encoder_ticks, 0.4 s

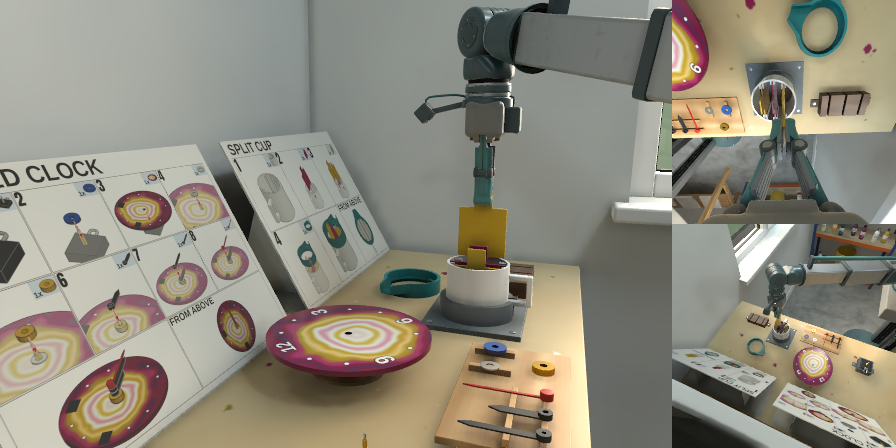R joints -42 101 206 179 0 -101 -48, 667 552 187, 0 0 -100, 100 0 0, 2. Torso joints 616. Camera -163 440 312, 90 38 -20, 39 -92 -1
1573,3196,206,179,2049,897,1499,2,616

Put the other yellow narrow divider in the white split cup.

1572,3175,204,177,2049,918,1499,0,616
